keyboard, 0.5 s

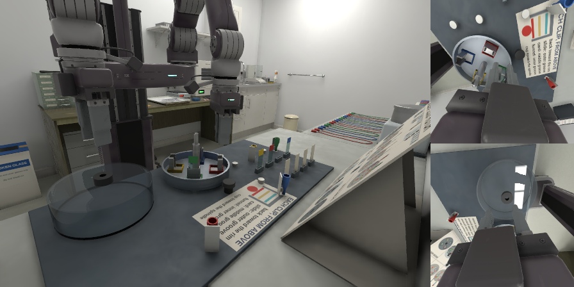R -227 128 384, 0 100 0, -78 0 62, 43. L 24 173 524, -1 100 -1, 28 0 -96, 18. Base. Camera 1129, 1 34 94, 100 -3 0

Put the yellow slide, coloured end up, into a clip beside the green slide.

L> d102 f15 w52 q23
